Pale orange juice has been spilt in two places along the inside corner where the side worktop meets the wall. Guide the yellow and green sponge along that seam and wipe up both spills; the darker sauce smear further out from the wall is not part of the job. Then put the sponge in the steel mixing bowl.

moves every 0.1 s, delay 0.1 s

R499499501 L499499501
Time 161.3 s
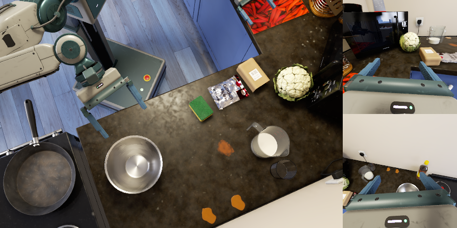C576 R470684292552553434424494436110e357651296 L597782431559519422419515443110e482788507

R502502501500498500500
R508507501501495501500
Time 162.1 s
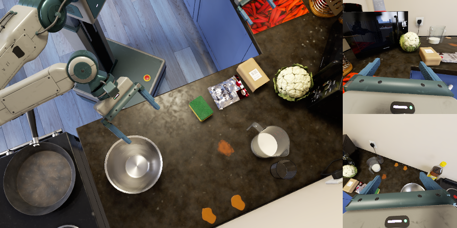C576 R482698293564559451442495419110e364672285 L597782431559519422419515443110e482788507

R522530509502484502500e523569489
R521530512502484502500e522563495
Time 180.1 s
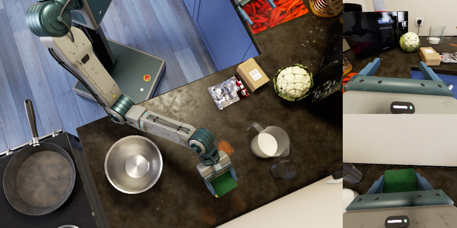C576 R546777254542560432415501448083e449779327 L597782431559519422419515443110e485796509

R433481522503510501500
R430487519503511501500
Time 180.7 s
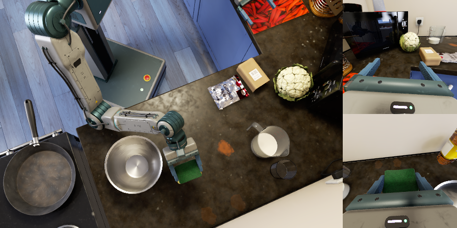C576 R512771264529564429407501463083e427786323 L597782431559519422419515443110e485796509

R426504511502511501500
R426505510503511501500
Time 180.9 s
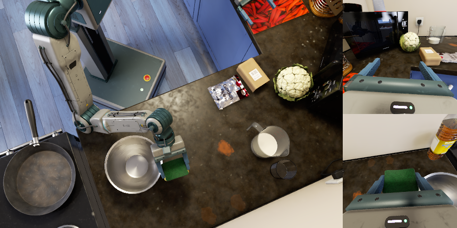C576 R500771266525565428405501469083e416786319 L597782431559519422419515443110e485796509

R427505510503511501500
R431505509503510502500
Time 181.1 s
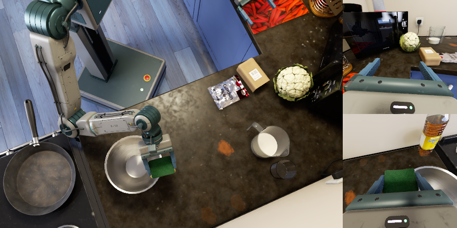C576 R488772267520566427403501475083e403784314 L597782431559519422419515443110e485796509

R436505509502509502500
R448503508502508501500
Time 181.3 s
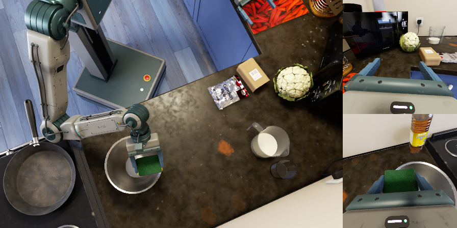C576 R477773269515567427402501480083e389777308 L597782431559519422419515443110e485796509

R461502506502506501500
R477500504
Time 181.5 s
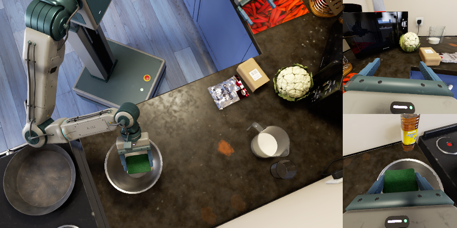C576 R468774270512568427401500484083e378768302 L597782431559519422419515443110e485796509

hold
R497499501
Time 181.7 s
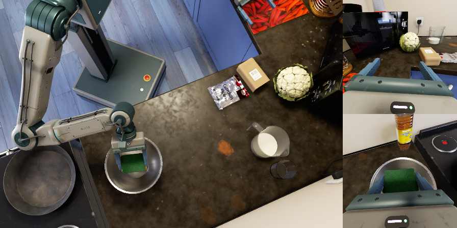C576 R465774270510568428401500486083e373760299 L597782431559519422419515443110e485796509

hold
hold
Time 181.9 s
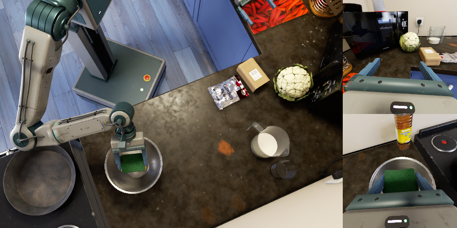C576 R464775271510569428401500486083e372759298 L597782431559519422419515443110e485796509

hold
hold
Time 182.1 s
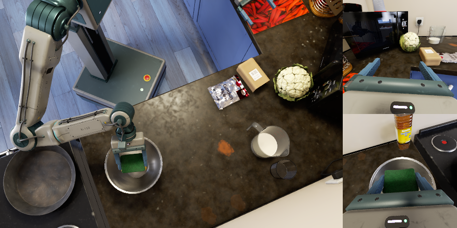C576 R464775270510569428401500486083e372759298 L597782431559519422419515443110e485796509

hold
R499498501
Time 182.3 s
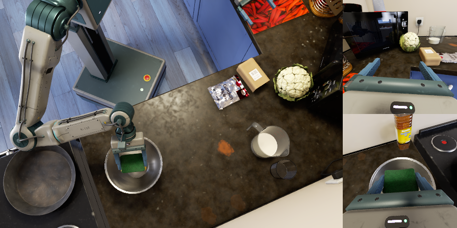C576 R464774270510569428401500486083e372759298 L597782431559519422419515443110e485796509

hold
hold
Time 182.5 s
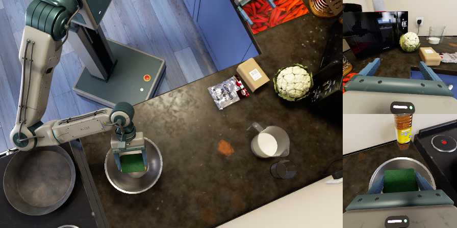C576 R464774270510569428401500486083e372759298 L597782431559519422419515443110e485796509

R498503501502500500500
R498510501505500500500
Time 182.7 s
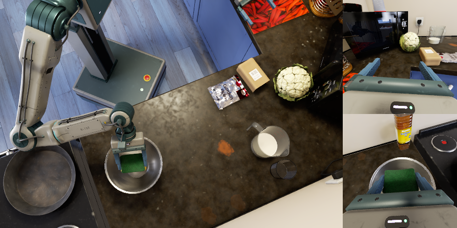C576 R464774270510569428401500486083e372759298 L597782431559519422419515443110e485796509

R498518500510500501500
R499525500514500502500
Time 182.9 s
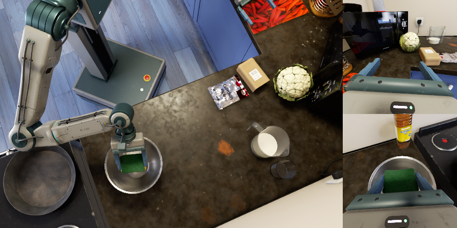C576 R464776270510571430401500486083e371758297 L597782431559519422419515443110e485796509

R499529499516500502500
R499531499516500502500
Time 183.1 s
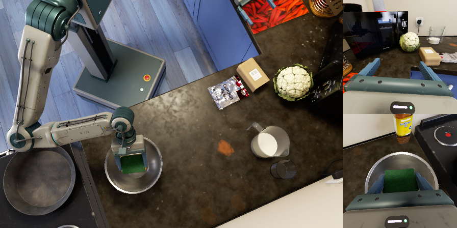C576 R464781270509577436401500486083e371756296 L597782431559519422419515443110e485796509

R499532500515500502500
R499533502514500502500
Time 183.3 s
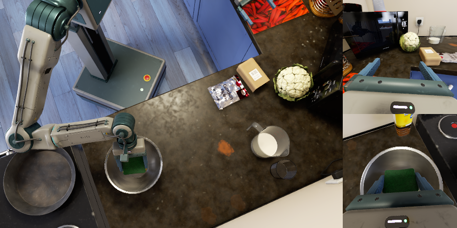C576 R464787270508582444401500486083e370755296 L597782431559519422419515443110e485796509

R499532503512500501500
R499531503510500501500
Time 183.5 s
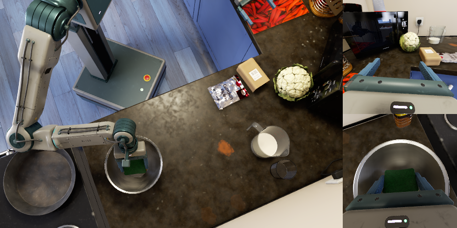C576 R464793270507587451401500486083e370756296 L597782431559519422419515443110e485796509

R499528503508500501500
R499524503506500501523
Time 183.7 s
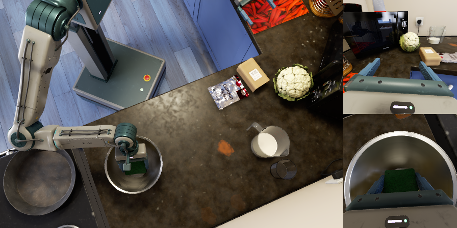C576 R464798270506589456401500486083e370758298 L597782431559519422419515443110e485796509

R499516502
R499508501502500500500
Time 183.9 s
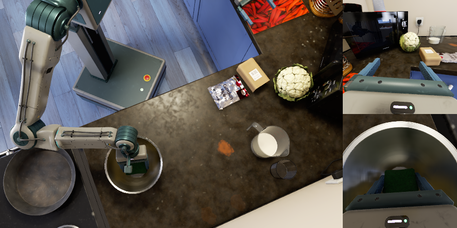C576 R464802270505591459401500486083e371761300 L597782431559519422419515443110e485796509

R499502501
hold
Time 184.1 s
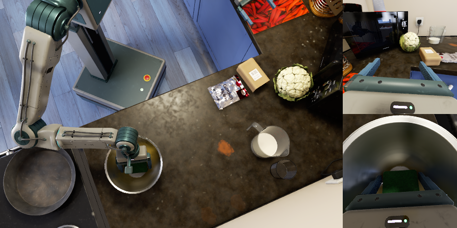C576 R464804270505591460401500486106e371762301 L597782431559519422419515443110e485796509

hold
hold
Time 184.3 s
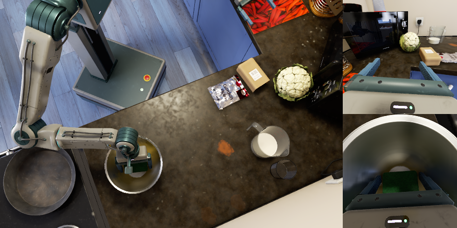C576 R464804270505592460401500486106e371762301 L597782431559519422419515443110e485796509

hold
R499487500497500499500
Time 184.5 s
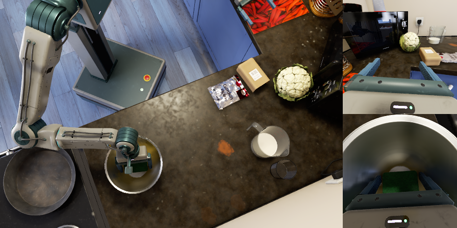C576 R464804270505592460401500486106e371762301 L597782431559519422419515443110e485796509

R499474499494500499500
R499457498490500499500
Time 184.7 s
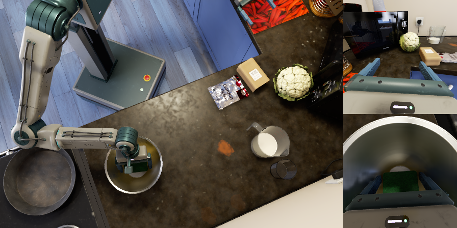C576 R464802270506591459401500486106e371762300 L597782431559519422419515443110e485796509

R499446499488500498504
R498438501485500498500
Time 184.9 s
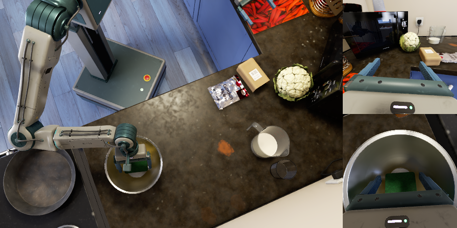C576 R464795270506588454401500486106e370758298 L597782431559519422419515443110e485796509

R495435504484500498500
R490438511483500498500
